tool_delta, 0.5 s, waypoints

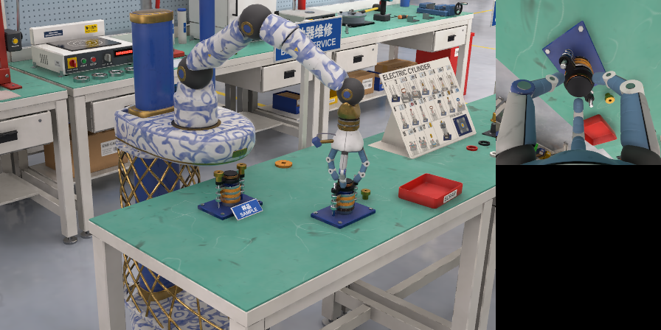R 278 735 1857, 0 100 0, 29 0 96, 50, tips 0 -33 146, 28 17 146, -29 17 146. Base. Camera 848, 0 35 94, 100 -1 0

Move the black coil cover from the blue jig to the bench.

R500501502500500500474t500510499i492495499m507495499 B500500500
